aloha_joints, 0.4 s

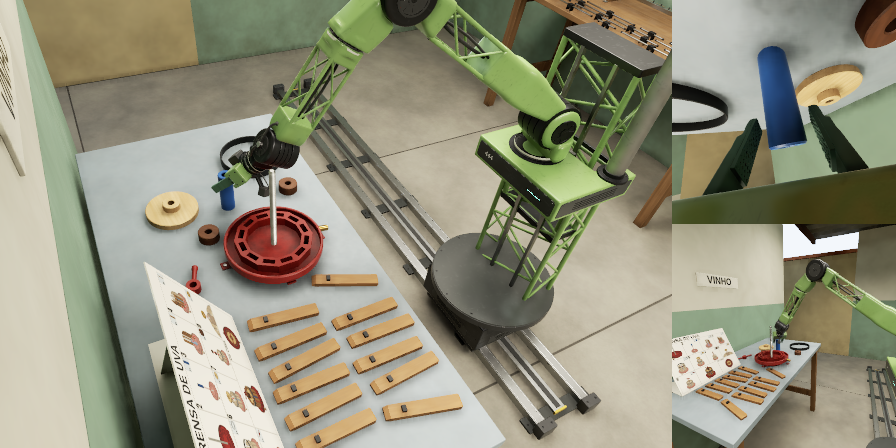R joints 8 50 99 -99 29 133, 998 -243 890, 45 -54 -71, 77 64 0, 62. Torso joints 638. Base. Camera 1268 845 1819, -37 -61 -70, -89 45 7
[0.134, 0.868, 1.723, -1.723, 0.507, 2.325, 0.60, 0.638, 0.000, 0.000, 0.000]

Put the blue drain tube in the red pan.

[0.134, 0.870, 1.716, -1.698, 0.505, 2.297, 0.24, 0.638, 0.000, 0.000, 0.000]
